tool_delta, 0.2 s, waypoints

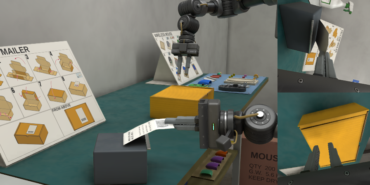R 189 222 1505, -14 94 -31, 91 0 -40, 22. L 75 251 832, -96 6 28, -6 -100 0, 0. Base. Camera 379, 0 20 98, 100 1 0

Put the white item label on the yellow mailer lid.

R500500499 L493531479497500501501 B500500500
